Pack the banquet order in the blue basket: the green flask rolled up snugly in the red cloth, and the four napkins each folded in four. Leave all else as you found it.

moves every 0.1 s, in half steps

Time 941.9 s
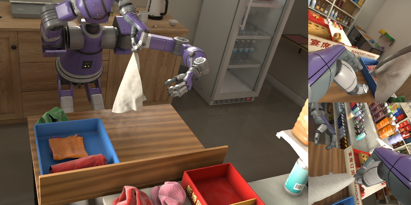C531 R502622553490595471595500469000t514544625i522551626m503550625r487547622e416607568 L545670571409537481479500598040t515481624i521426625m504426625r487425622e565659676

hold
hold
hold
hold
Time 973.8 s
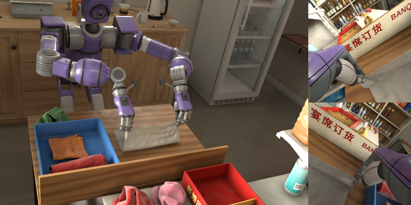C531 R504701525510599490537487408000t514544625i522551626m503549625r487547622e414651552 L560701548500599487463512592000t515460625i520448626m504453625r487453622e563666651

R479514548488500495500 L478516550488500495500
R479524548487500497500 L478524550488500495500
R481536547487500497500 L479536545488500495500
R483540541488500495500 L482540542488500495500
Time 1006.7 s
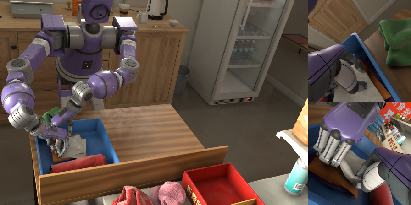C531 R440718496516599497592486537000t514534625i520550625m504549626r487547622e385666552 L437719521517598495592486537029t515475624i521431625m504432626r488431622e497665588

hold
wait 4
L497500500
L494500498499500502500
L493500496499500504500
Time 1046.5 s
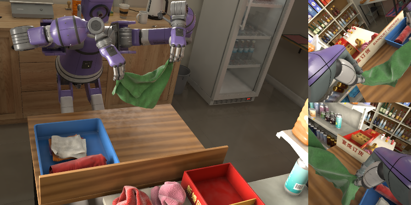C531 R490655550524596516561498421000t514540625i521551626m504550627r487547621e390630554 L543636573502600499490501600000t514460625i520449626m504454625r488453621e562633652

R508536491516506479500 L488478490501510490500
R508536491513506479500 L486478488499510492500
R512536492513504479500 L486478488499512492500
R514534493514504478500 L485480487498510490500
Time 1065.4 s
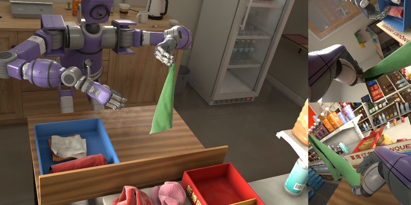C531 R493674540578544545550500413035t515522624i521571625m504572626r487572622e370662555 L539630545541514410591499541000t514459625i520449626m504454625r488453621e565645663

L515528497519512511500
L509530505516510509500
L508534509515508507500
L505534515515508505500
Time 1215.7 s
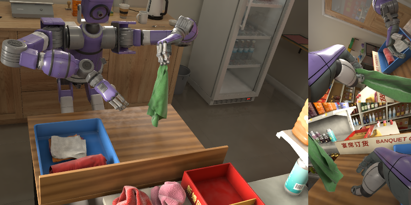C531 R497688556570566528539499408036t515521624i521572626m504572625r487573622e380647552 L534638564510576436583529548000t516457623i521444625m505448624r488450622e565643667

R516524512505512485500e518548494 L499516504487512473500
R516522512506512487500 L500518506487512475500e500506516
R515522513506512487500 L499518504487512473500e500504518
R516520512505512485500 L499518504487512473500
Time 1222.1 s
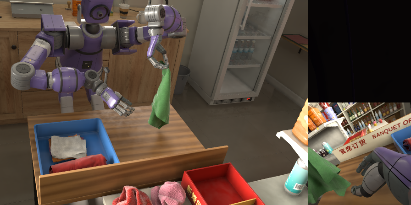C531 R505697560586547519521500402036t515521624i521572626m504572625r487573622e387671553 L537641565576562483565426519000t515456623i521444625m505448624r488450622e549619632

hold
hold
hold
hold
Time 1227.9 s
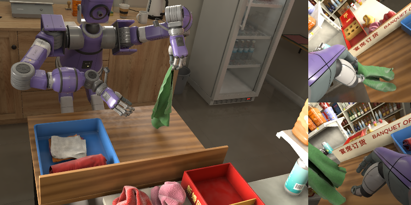C531 R504697560586547519521500402036t515521624i521572626m504572625r487573622e387671553 L544642565499598522457479588000t516456623i521444625m505448624r488450622e554621641

hold
hold
hold
hold
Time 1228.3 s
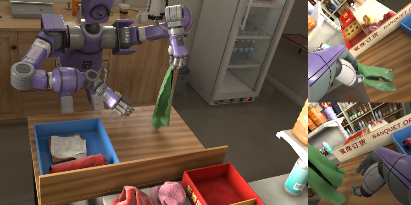C531 R505697560586547519521500402036t515521624i521572626m504572625r487573622e387671553 L544641565499597522457479588000t516456623i521444625m505448624r488450622e554621641

hold
hold
hold
hold
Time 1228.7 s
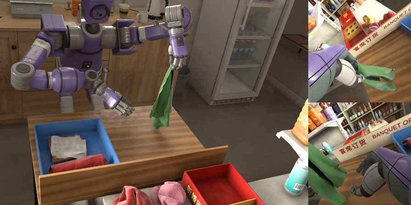C531 R505697560586547519521500402036t515521624i521572626m504572625r487573622e387671553 L544641565499597522458479588000t516456623i521444625m505448624r488450622e554621641

hold
hold
hold
hold
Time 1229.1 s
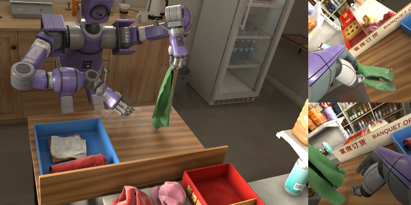C531 R505697560586547519521500402036t515521624i521572626m504572625r487573622e387671553 L544641565499597522458479588000t516456623i521444625m505448624r488450622e554621641

hold
hold
hold
hold
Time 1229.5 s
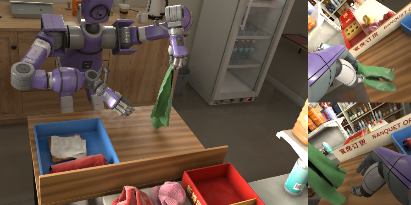C531 R505697560586547519521500402036t515521624i521572626m504572625r487573622e387671553 L544641565499597522458479588000t516456623i521444625m505448624r488450622e554621641

hold
hold
hold
hold
hold
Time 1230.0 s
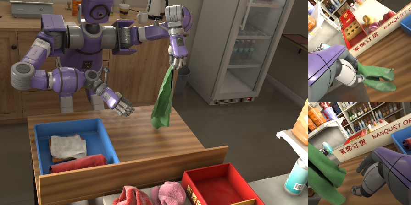C531 R505697560586547519521500402036t515521624i521572626m504572625r487573622e387671553 L544641565499597522458479588000t516456623i521444625m505448624r488450622e554621641

hold
hold
R504500498500494500500 L500500500500508500500
R508500494501488498500 L500500500500518500500
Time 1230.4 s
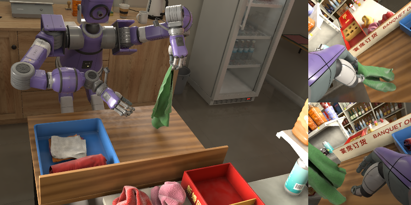C531 R505697560586547521524500403036t515521624i521572626m504572625r487573622e387671553 L544641565500597522461479590000t516456623i521444625m505448624r488450622e554621641

R509502492501484496500 L500500500500522500500
R509502492501484496500 L500500500500522500500
R509500492503484497500 L500500500500522500500
R509500492503484497500 L500500500500524500500
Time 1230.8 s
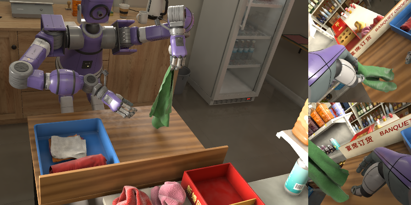C531 R507697559584544531535501406036t515521624i521572626m504572625r487573622e385670553 L544641565503597522476479595000t516456623i521444625m505448624r488450622e555623642

R509500492501484496500 L497500500500524500500
R509500492500484497500 L497500500500524500500
R509500492500486497500 L500500500500522500500
R511500494503484497500 L500500500500522500500e500498506
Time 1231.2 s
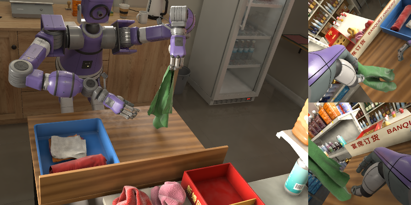C531 R509697558581542541545500411036t515521624i521572626m504572625r487573622e385668552 L544641565507597521492479598000t516456623i521444625m505448624r488450622e556624642

R511502494503484497500 L500500500500522500500
R511500494501484496500 L499498502500524500500
R511502494501484496500 L500500500500524500500
R511500494503484497500 L500500500500522500500
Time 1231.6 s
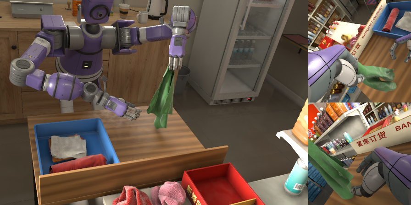C531 R511697557577539551555500417036t515521624i521572626m504572625r487573622e387666552 L544641565511597520509479597000t515456623i521444625m505448624r488450622e556624642

R511500494501484498500 L500500500500522500500
R509500492500486497500 L499500502500522500500
L499502502500514500500
L500500500
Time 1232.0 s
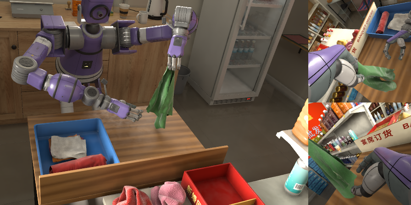C531 R512697556573538557561500421036t515521624i521572626m504572625r487573622e390663551 L544642565513597518520479596000t515456623i521444625m505448624r488450622e556625642

hold
hold
hold
hold
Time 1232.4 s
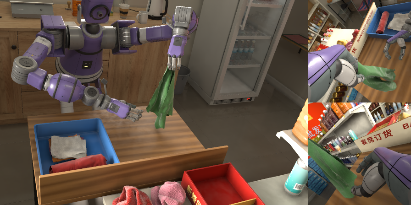C531 R512697556573538557561500421036t515521624i521572626m504572625r487573622e390663551 L544641565513597518520479596000t515456623i521444625m505448624r488450622e556625642

hold
hold
hold
hold
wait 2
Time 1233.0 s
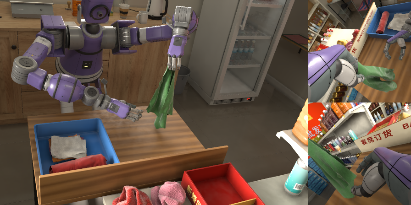C531 R512697556573538557561500421036t515521624i521572626m504572625r487573622e390663551 L544641565513597518520479596000t515456623i521444625m505448624r488450622e556625642

hold
hold
hold
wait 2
R512502505501498498500
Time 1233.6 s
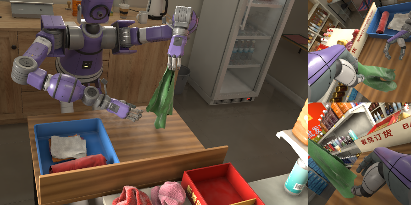C531 R512697556573538557561500421036t515521624i521572626m504572625r487573622e390663551 L544641565513597518520479596000t515456623i521444625m505448624r488450622e556625642

R522506511
R527508515503500497500
R525506517
R522506514
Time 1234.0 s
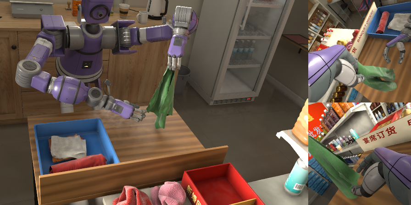C531 R517698559574536557562500421036t515521624i521572626m504572625r487573622e394667551 L544641565513597518520479596000t515456623i521444625m505448624r488450622e556625642

R522506514501500498500
R521506513503500497500
R518504513
R516502512
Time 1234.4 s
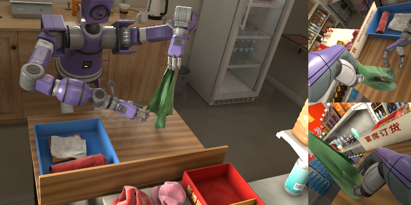C531 R521699562574534558562500421036t515521624i521572626m504572625r487573622e398670552 L544641565513597518520479596000t515456623i521444625m505448624r488450622e556625642

R516502512
R516504512
R516504512
R513502509
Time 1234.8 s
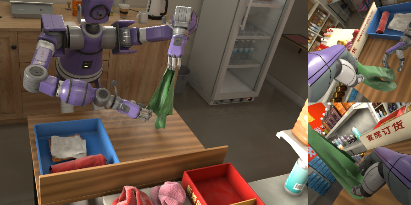C531 R525700564574534558562500421036t515521624i521572626m504572625r487573622e401672552 L544641565513597518520479596000t515456623i521444625m505448624r488450622e556625642

R511500509
R508500507
hold
hold
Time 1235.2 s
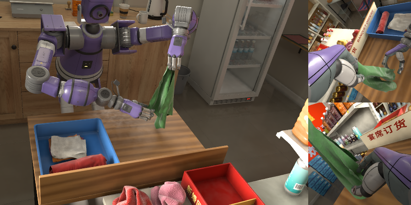C531 R526700565574534558562500421036t515521624i521572626m504572625r487573622e402673552 L544641565513597518520479596000t515456623i521444625m505448624r488450622e556625642

hold
Rt500505500i500494500m500495500r500494500
R500498500
Rt500505500i500494500m500495500r500494500
Rt500504500i500494500m500495500r500494500
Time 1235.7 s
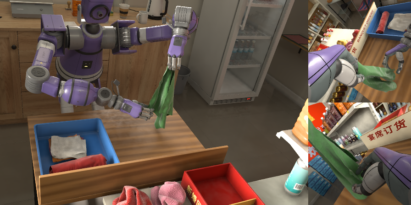C531 R526700565574534558562500421025t515526624i521566626m504567625r487566622e402673552 L544641565513597518520479596000t515456623i521444625m505448624r488450622e556625642

Rt500504500i500494500m500495500r500494500
Rt500504500i500494500m500495500r500494500
Rt500504500i500493500m500495500r500494500
Rt500504500i500493500m500495500r500494500
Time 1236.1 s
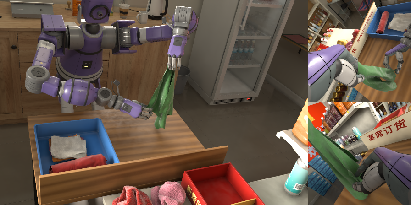C531 R526700565574534558562500421013t516531624i521557626m504560625r487558622e402673552 L544641565513597518520479596000t515456623i521444625m505448624r488450622e556625642

Rt500505500i500493499m500495500r500494499
Rt499505500i500493499m500495500r500494499
Rt499505500i500494499m500495500r500494500
Rt500505500i500495499m500495500r500495500
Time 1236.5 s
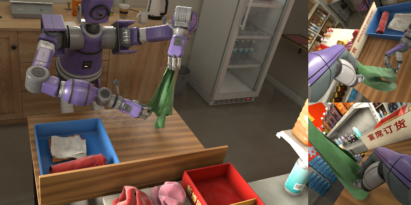C531 R526700565574534558562500421001t515536625i521550625m504554625r487551622e402673552 L544641565513597518520479596000t515456623i521444625m505448624r488450622e556625642

Rt500505500m500495500r500495500
Rt500507500m500494500
Rt500508500m500495500
Rt500509499
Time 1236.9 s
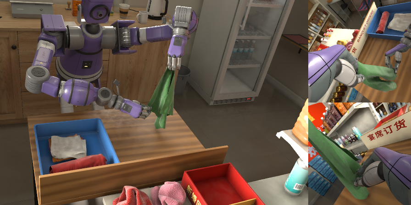C531 R526700565574534558562500421000t514539626i522551626m503549627r487547622e402673552 L544641565513597518520479596000t515456623i521444625m505448624r488450622e556625642

Rt501509497i499496499m501497499
Rt502517494i498490496m501494497
Rt503524492i498486495m501492496
Rt503524491
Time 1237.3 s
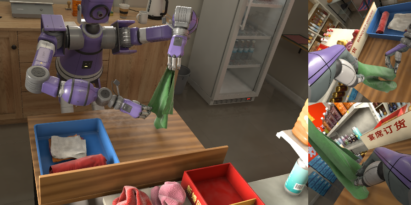C531 R526700565574534558562500421000t514540626i521550625m504549626r487547622e402673552 L544641565513597518520479596000t515456623i521444625m505448624r488450622e556625642

hold
Ri498488495
R497496500499500502500 L500498503
R486478501495502509500e494448489 L501488508499496502500
R473458503493504515500e489410485 L501476517497492503500
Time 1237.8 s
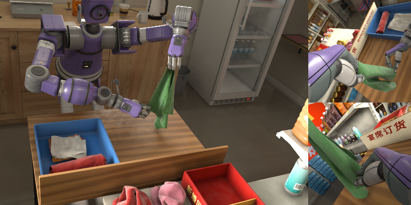C531 R525698565574536557561500421000t514540626i521549625m503549626r487547622e402669551 L544641566513598518519480596000t515456623i521444625m505448624r488450622e556625642

R466446505490504518500 L502472523496490502500
R465450507490504518500 L502476523496490502500
R465454504489504519500 L500484521496488502500
R464456505489504519500 L502490523496488502500
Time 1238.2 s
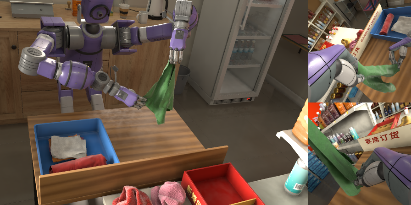C531 R518688566570549551558502419000t514540626i521549625m503549626r487547622e398648550 L544636570510598516512483598000t515456623i521444625m505448624r488450622e557624646

R462456507489504522500 L502494525496488502500
R459458507487504524500 L500498527496488505500
R458458509486504525500 L499500528496486505500
R457460507486506525500t503523492e489396543 L499502528495486503500e512518526
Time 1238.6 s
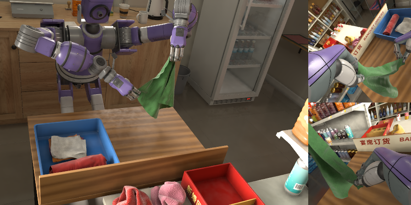C531 R509680567563564544555503417000t514540626i521549625m503548626r487547622e395625555 L544635576506599514503486599000t515457623i521444625m505448624r488450622e559626652

R458462509486506525500e486412544 L498502530495486503500e510520525
R457464510485506527500e486426544 L496508529495484503500
R460468510485504527500e487438539 L496514529495484503500
R461468511485506527500e488450535 L494522529495486503500
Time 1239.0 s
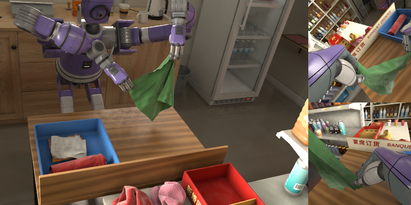C531 R500673568552578534550504414000t514541626i521549625m503549626r487547622e392610564 L543637581503599510493490599000t515457623i521444625m505448624r488450622e561630658

R463468513485506527500e491462529 L494528529495486503500
R463470513485506527500e492472525 L491530529495484503500e510532528
R465470512485506527500e494478519 L489530528495484503500
R465470512486506528500e501486511 L488532526496484505500
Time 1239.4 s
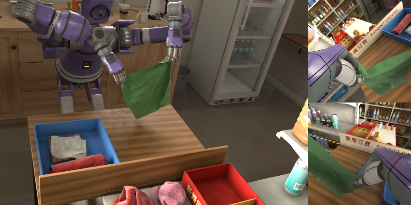C531 R492667570538590522545503411000t514541626i521549625m503548626r487547622e390603569 L541643587500600506482494598000t516457623i521444625m505448624r488450622e563635665

R470468513486506528500e506490505 L485532527496484505500
R471468512485506527500e512492505 L485534527495484503500
R473468513485506527500e516492506 L485534527495486503500
R473468513485506527500e520492507 L483532525495486503500
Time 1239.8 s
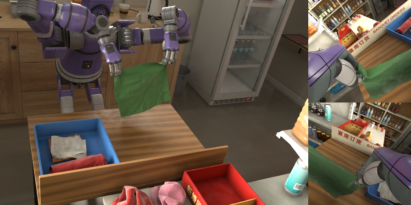C531 R485661572521597511541502409000t514541626i521549625m503548626r487547622e392602570 L538650593497600502471497596000t516456623i521444625m505448624r488450622e564639672

R474466515485506527500e523490507 L481532525495484503500
R477468514486506525500e525490508 L482528521495486503500
R485480508e516494506 L488518514497492503500
Re507500501
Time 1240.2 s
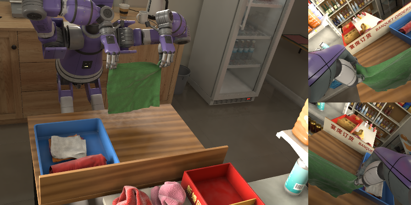C531 R480655575505600502537500407000t514541626i521549625m503548626r487547622e396600572 L535655597495600498463500593000t516456623i521444625m505448624r488450622e564642677

R498500499499500502500
hold
hold
hold
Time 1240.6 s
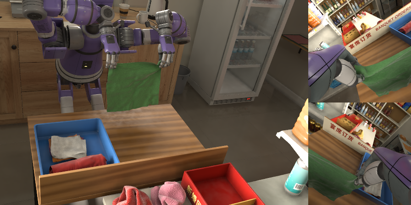C531 R479655575505600501537500407000t514541626i521549625m503548626r487547622e396600572 L535655597495600498463500593000t516456623i521444625m505448624r488450622e564642677

hold
hold
hold
hold
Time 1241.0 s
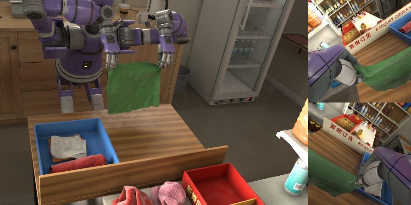C531 R479655575505600501537500407000t514541626i521549625m503548626r487547622e396600572 L535655597495600498463500593000t516456623i521444625m505448624r488450622e564642677

hold
hold
hold
hold
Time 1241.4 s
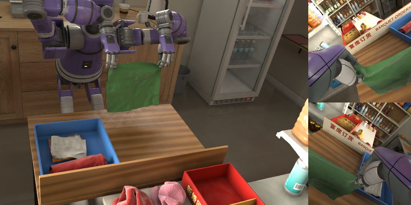C531 R479655575505600501537500407000t514541626i521549625m503548626r487547622e396600572 L535655597495600498463500593000t516456623i521444625m505448624r488450622e564642677

hold
R503518497e506518484 L503522497
R504536493e513534469 L502542494
R506544487e514544462 L505548488
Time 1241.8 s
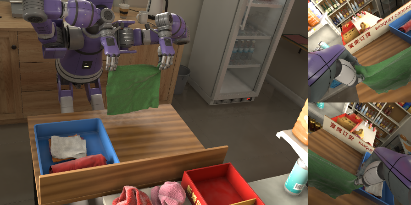C531 R480659574505600501537500407000t514541626i521549625m503548626r487547622e398603569 L535659596495600498463500593000t516456623i521444625m505448624r488450622e564644678

R506536484e512544465 L507542485
R507530480e510546467 L509534481
R510524477e511546469 L511526475
R513518469e509546471 L513518466
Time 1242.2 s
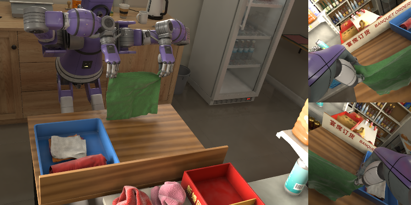C531 R481665571505600502537500407000t514541626i521549625m503548626r487547622e400612562 L536666593495600498463500593000t516456623i521444625m505448624r488450622e564646678

R516514461e505546473 L514514462
R518512455 L518512458
R519514453 L518514455
R518514458 L518516455
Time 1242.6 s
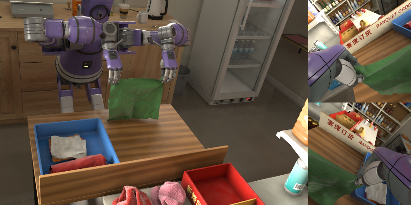C531 R485668561505600502537500407000t514541626i521549625m503548626r487547622e402620558 L540669584495600498463499593000t516456623i521444625m505448624r488450622e565645672

R517518459 L517516459
R514520462 L517518462
R514520462 L516520463
R514522462 L514522462
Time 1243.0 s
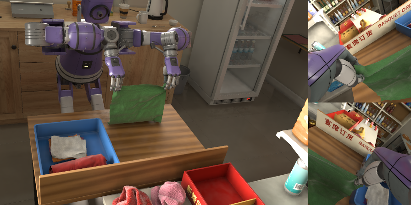C531 R488672553505600502537500407000t514541626i521549625m503548626r487547622e403624556 L543673575495600499463499593000t516456623i521444625m505448624r488450622e565645666

R514524462 L513524464
R515526465 L515526465
R515526465 L516526466
R515528465e508512497 L515526465
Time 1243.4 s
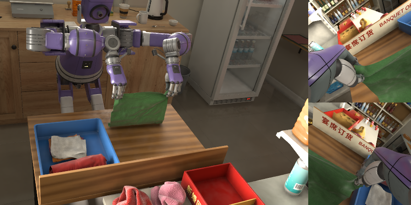C531 R491677546505600502537500407000t514541626i521549625m503548626r487547622e405628555 L546679568495600499463499593000t516456623i521444625m505448624r488450622e565647661

R513526466 L515526465
R513526466 L513528466498500499500e497500476
R513528466 L513528466
R515528465 L515528465
